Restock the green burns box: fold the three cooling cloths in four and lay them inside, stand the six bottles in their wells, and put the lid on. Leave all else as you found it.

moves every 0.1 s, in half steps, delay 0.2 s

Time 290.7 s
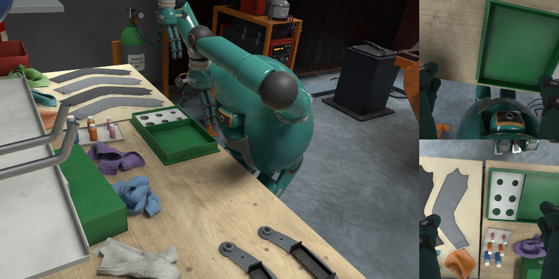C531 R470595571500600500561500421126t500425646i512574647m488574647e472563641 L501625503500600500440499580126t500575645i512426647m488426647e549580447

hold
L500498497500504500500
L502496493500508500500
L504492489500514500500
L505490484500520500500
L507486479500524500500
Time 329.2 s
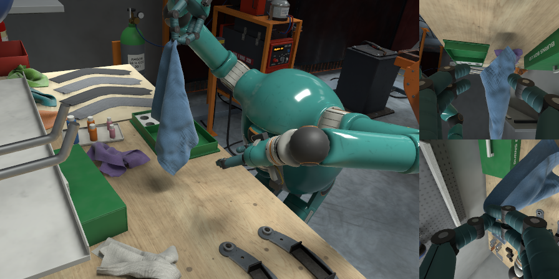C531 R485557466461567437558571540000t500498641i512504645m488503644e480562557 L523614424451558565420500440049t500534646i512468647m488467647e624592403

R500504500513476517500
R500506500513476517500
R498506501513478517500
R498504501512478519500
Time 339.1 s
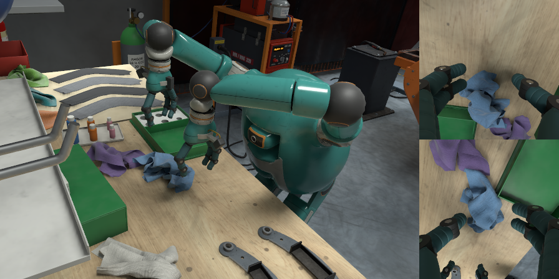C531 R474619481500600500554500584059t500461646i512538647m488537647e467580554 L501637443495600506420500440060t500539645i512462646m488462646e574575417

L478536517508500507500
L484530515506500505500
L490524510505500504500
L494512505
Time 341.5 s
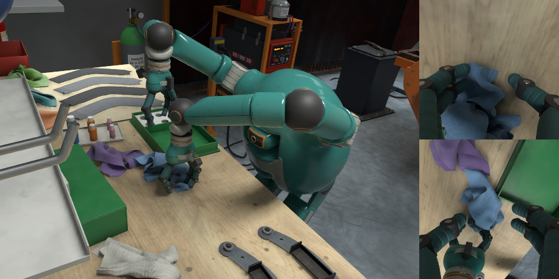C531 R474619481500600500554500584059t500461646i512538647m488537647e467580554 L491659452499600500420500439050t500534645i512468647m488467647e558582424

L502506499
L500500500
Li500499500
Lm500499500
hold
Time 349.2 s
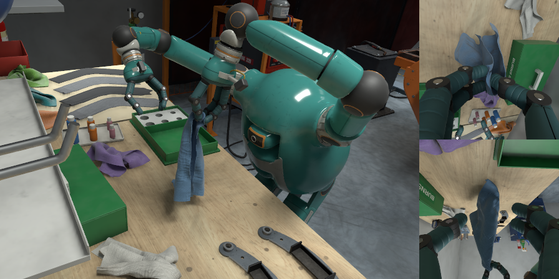C531 R466617492542572445580500560056t500463646i512537647m488536647e462596592 L504593439466594489426467442000t500507643i512491645m488491644e586567418

R502500496488500491500t500504500i500497500m500497500 L503434508493500521500
R502502496488500491500t500500501i500500501m500500501 L502438509495500519500
R503500498489500493500i500499500 L502442509495500519500e506492505
R505500496492500493500t500499500 L502448509493500518500e500498503
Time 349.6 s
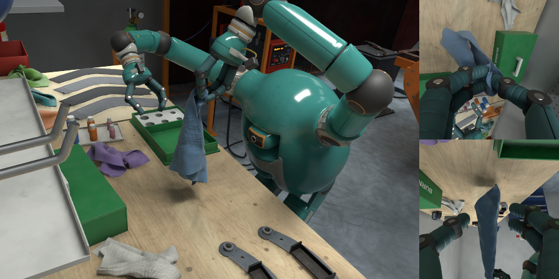C531 R466617491546564439580500560050t500466645i512534646m488533647e462598595 L504579440452587485432453443000t500507643i512491645m488491644e589566418

R504500495494500495500 L501460507495500514500
R502502496494500495500m500499499 L498472507497500510500
L498484504
hold
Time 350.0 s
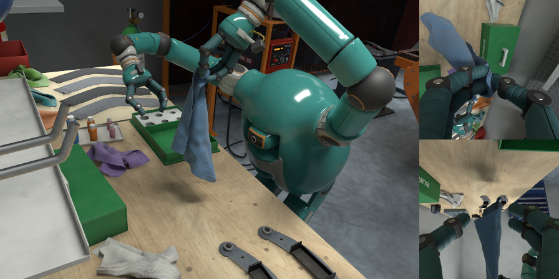C531 R467617490549558435580500560050t500466646i512533646m488534647e462600597 L504569441442580482438443445000t500507643i512491645m488491644e590565419

hold
hold
hold
hold
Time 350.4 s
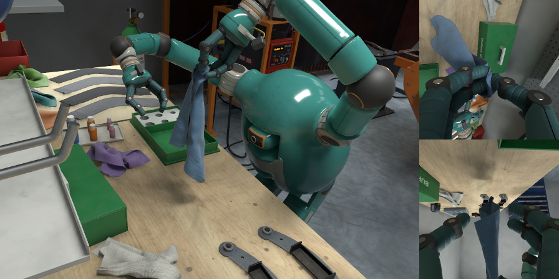C531 R467617490550557435580500561050t500466646i512533646m488532646e462600597 L504567442442579482439442446000t500507643i512491645m488491644e590564420

hold
hold
hold
hold
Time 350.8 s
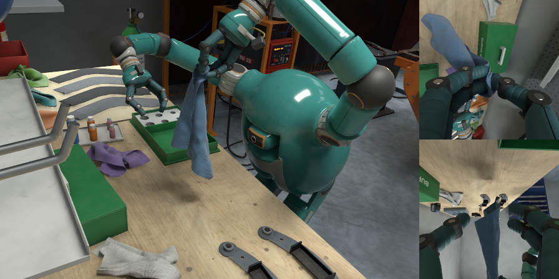C531 R467617490550557435580500561050t500466646i512533646m488532646e462600597 L504567442442579482439442446000t500507643i512491645m488491644e590564420

R502500496 L500500500498502501500
R505500494499500498500 L500500500497506500500
R508498491498500497500 L500500500494510499500
R509498488496500498500 L500500500493514498500
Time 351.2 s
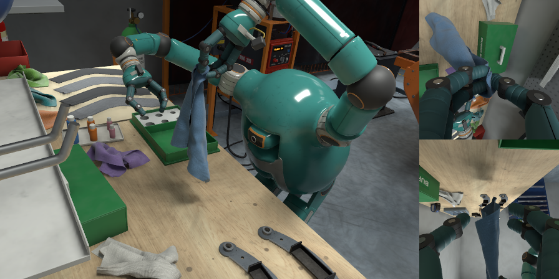C531 R467617489550557435580500561050t500466646i512533646m488532646e462600597 L504567442441579482439442447000t500507643i512491645m488491644e590564420

R510500487496500498500 L502500499490516497500
R509500485495500496500 L502500499490518497500
R509498485495500496500 L500500500492520499500
R512500486495500496500 L499500498492520499500
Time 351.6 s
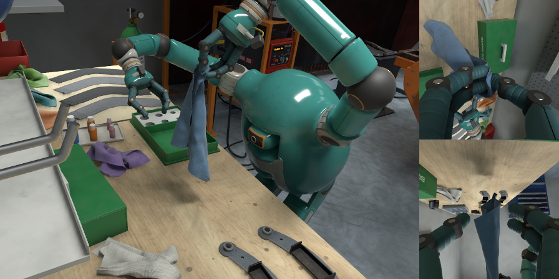C531 R470617487551554433580500561050t500466646i512533646m488532646e461601596 L504567442441579483432440457000t500507643i512491645m488491644e590565419

R512500486495500496500 L502500499490518497500
R511498484495500496500 L500500500490518497500
R511498484495500496500 L500500500490518497500
R512500486496500495500 L500500500490518497500
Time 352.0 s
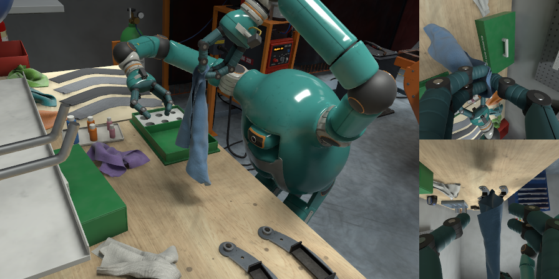C531 R472616484552550431580500561050t500466646i512533646m488532646e461602595 L504567442440579487426439472000t500507643i512491645m488491644e590566418

R511498484494502495500e499498496 L500500500490518497500i500506498
R511498484495502496500 L500500500490518497500
R512498486495500496500 L500500500490520497500
R512498486495500496500 L500500500490520497500
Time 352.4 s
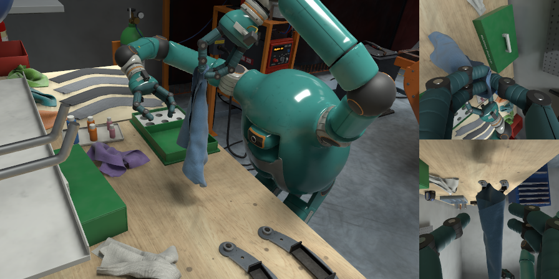C531 R475616480554545429580500560050t500466646i512533646m488532646e460602593 L504567442440579489422439487000t500507643i512491645m488491644e590567418

R511500484495500496500 L502500499492518499500
R511500484495500496500 L502498499490518500500
R512500486495500496500 L500498500489518499500
R512498486495500496500 L500500500490518497500
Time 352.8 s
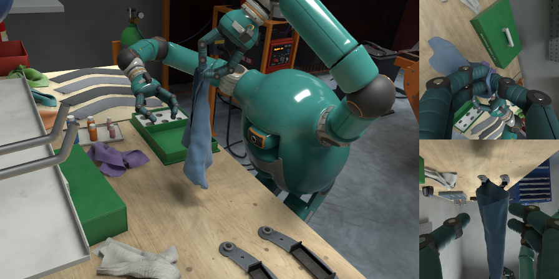C531 R477616477555541427580500560050t500466646i512533646m488532646e460603592 L504567442439579492421439503000t500507643i512491645m488491644e590568417

R511498484495500496500 L500500500490518497500
R511498484495500496500 L500500500490518497500
R512498486495500496500 L500500500490520497500
R512500486495500496500 L500500500490520497500
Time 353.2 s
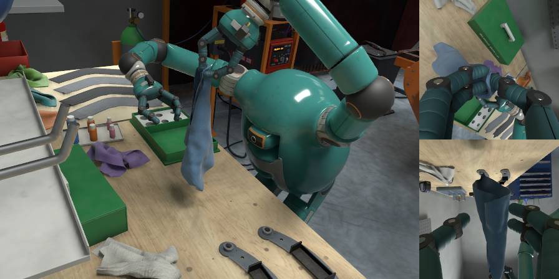C531 R480615473556537426580500560050t500466646i512533646m488532646e459604590 L504567442440580494421442519000t500507643i512491645m488491644e589568416

R509500485495500496500 L500500500492516499500
R509500488496500495500 L500500500493514498500t500493497
R507498489498500497500 L500500500493512498500
R505498494 L500500500494508499500
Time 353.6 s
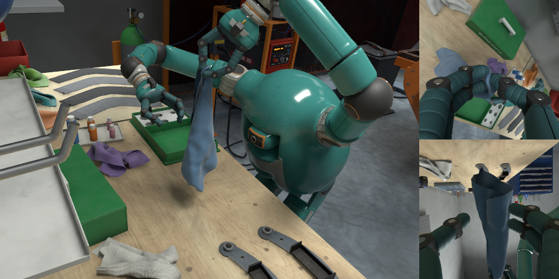C531 R482615470557533425580500560050t500466646i512533646m488532646e458606588 L504567442440580497424445534000t500507643i512491645m488491644e588569416

R502500496
L500498500500502500500
R500500500
L500500500
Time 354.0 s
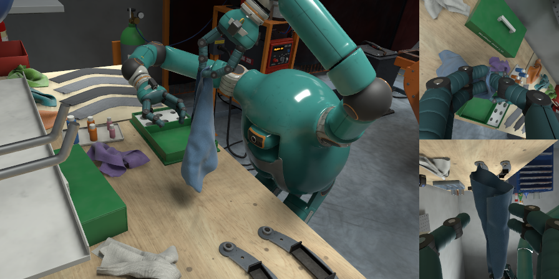C531 R483615469557532425580500561050t500466646i512533646m488532646e458606587 L504567442441581497425446539000t500507643i512491645m488491644e588569416

hold
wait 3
L500500500498502501500
R500498500499498498500 L500500500497506500500
R499498498499494498500 L500500500494510499500
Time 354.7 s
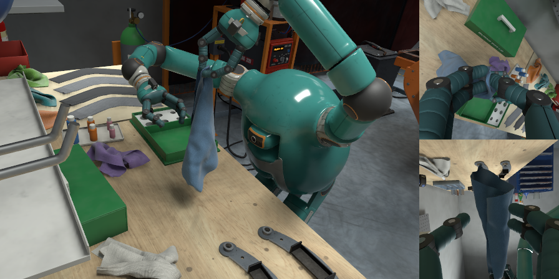C531 R483615469557532425580500560050t500466646i512533646m488532646e458606587 L504567442441581498425446539000t500507643i512491645m488491644e588569416

R499498498500494500500 L500500500493512498500
R500496497500494500500 L500500500492514499500
R500496497498492501500 L500500500492516499500e503496500
R500496497498492501500 L499500498492516499500
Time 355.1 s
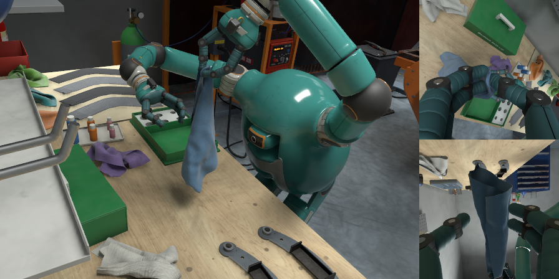C531 R483614469560531426578500563050t500466646i512533646m488532646e457607586 L504567442441581499428448546000t500507643i512491645m488491644e587569416

R499496498500492500500 L500500500490516500500t500493497
R498498497500492500500 L500500500490516500500
R498496497500492500500 L500498500492516499500
R500496497500492500500 L500500500490516497500
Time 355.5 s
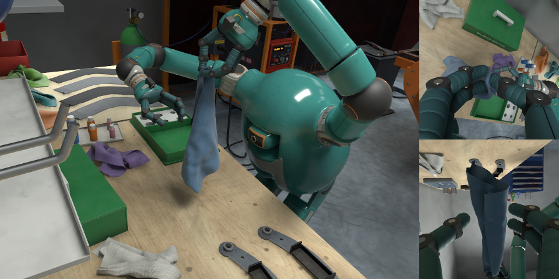C531 R483613468564531430574500567050t500466646i512533646m488532646e457607583 L504567442442581500434452558000t500507643i512491645m488491644e588569416

R500496497500492500500 L500502500490516497500m500506499
R499496498500492500500 L500500500492516499500
R499496498500492500500 L500500500492516499500m500506498
R500496497500492500500 L500500500490516500500t500492497i500507498
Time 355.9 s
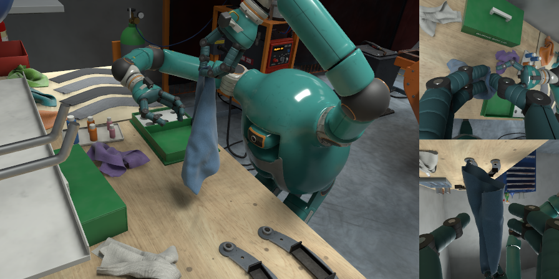C531 R483612468569531434569501572050t500466646i512533646m488532646e456608579 L504567442443582501442459570000t500507643i512491645m488491645e587569416

R500494497500492500500 L500500500490516500500
R499496498500492500500 L500500500492514499500
R499496498500492500500 L500500500493512498500t500491496m500506498
L500500500494510499500i500508497
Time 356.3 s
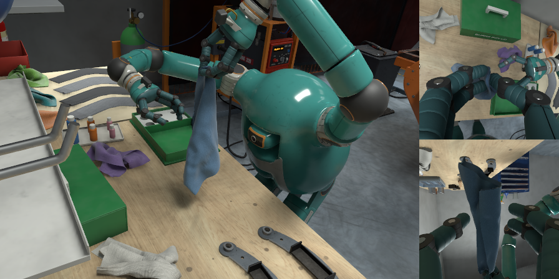C531 R483611468572531438565500576050t500466646i512533646m488532646e456609576 L504567442443582502450463579000t500507643i512490645m488491645e586570416

R500498497499496498500 L500500500496508501500
Lm500507497
R500500500500500500500
hold
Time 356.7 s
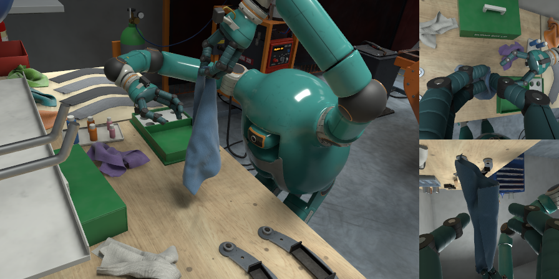C531 R483611467575530441562500579050t500466646i512533646m488532646e455609573 L504567442444583503456467584000t500507644i512491646m488491645e586570416

hold
hold
hold
hold
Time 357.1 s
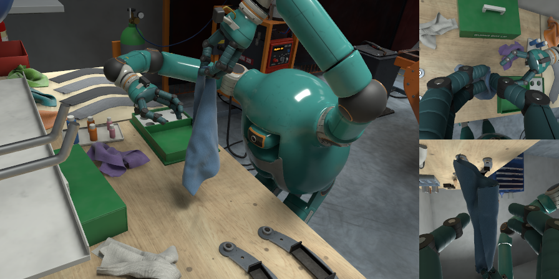C531 R483611467575530441562500579050t500466646i512533646m488532646e455609573 L504567442444583503456468584000t500507644i512491646m488491645e586570416

hold
hold
hold
hold
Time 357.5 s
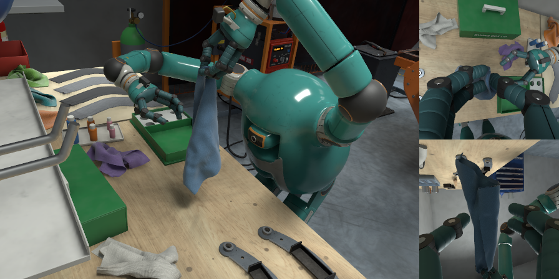C531 R483611467575530441562500579050t500466646i512533646m488532646e455609573 L504567442444583503456467584000t500507644i512491646m488491645e586570416

hold
hold
hold
hold
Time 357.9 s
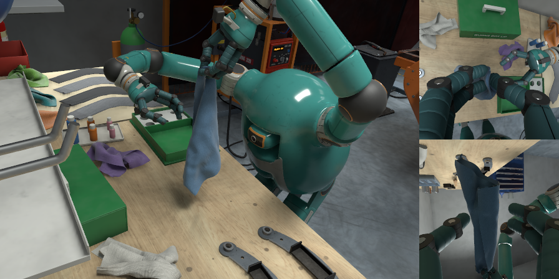C531 R483611467575530441562500579050t500466646i512533646m488532646e455609573 L504567442444583503456467584000t500507644i512491646m488491645e586570416

hold
L500500500503498498500
L501500502506498498500
L501498502510496497500
L503498500514494495500
L503500500516492495500
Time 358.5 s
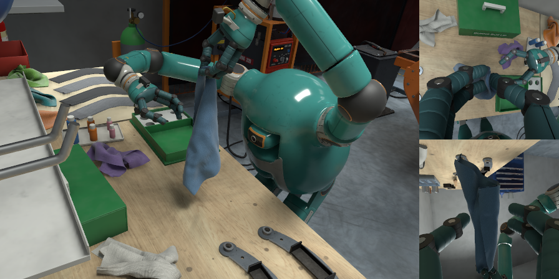C531 R483611467575530441562500579050t500466646i512533646m488532646e455609573 L504567442445583506454464582000t500507644i512491646m488491645e585570416

L501500502516490495500
L503500500518490494500
L504500502518492494500
L503500500518492494500
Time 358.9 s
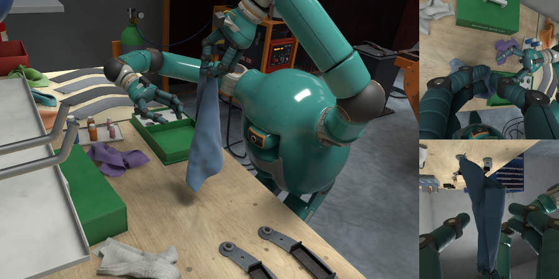C531 R483611467575530441562500579050t500466646i512533646m488532646e455609573 L505567442448584512448458574000t500507644i512491646m488491645e585570416

L504500502518492494500
L504500502518490494500
L503500500518490494500
L501500502518492494500
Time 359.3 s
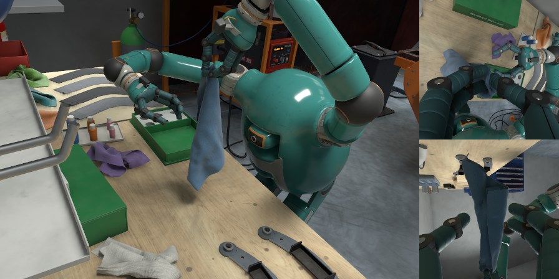C531 R483611467575530441562500579050t500466646i512533646m488532646e455609573 L506567443451585520442451565000t500507644i512491646m488491645e584571416

L501500502519492495500
L504500502519492495500
L506500501518490494500
L504500502518490494500
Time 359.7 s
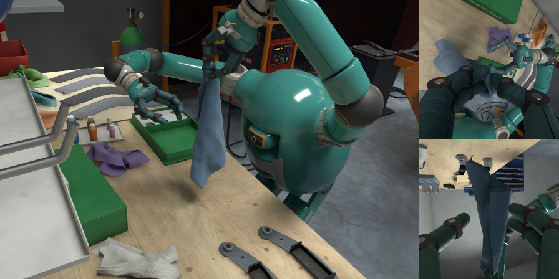C531 R483611467575530441562500579050t500466646i512533646m488532646e455609573 L506567443452583529436445553000t500507644i512491646m488491645e584572415

L502502503518492494500
L503502500518492494500
L503500500518492494500
L503500500516492495500
